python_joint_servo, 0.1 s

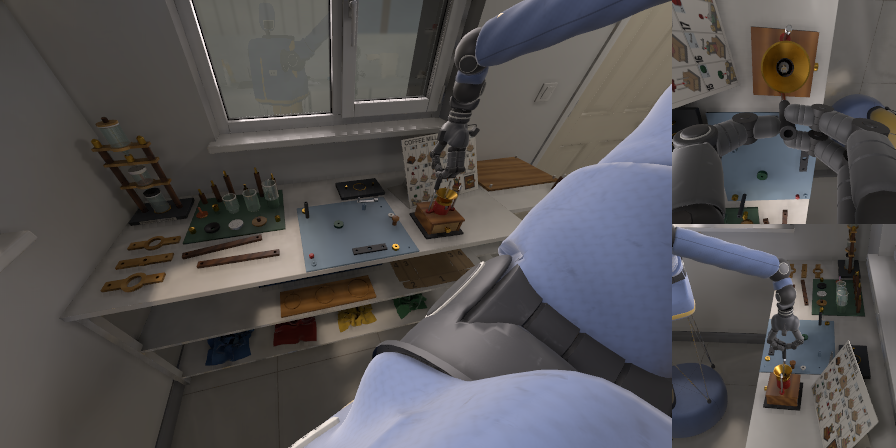R joints 11 131 -35 109 -59 33 -49, 414 -795 237, -3 3 -100, -86 51 4, 2, tips 0 -14 158, 15 10 160, -15 10 160. Torso joints 585. Base. Camera 116 -63 628, 57 -48 -66, -65 -76 0
arm.servo_j([0.198, 2.287, -0.607, 1.908, -1.028, 0.578, -0.849])
arm.gripper.move(0.002)
arm.move_thumb(0.000, -0.014, 0.158)
arm.move_index(0.015, 0.010, 0.160)
arm.move_middle(-0.015, 0.010, 0.160)
torso.move(0.585)
base.move(0.000, 0.000, 0.000)

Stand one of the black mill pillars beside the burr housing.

arm.servo_j([0.198, 2.282, -0.609, 1.908, -1.026, 0.572, -0.848])
arm.gripper.move(0.001)
arm.move_thumb(0.000, -0.011, 0.156)
arm.move_index(0.015, 0.006, 0.158)
arm.move_middle(-0.015, 0.007, 0.158)
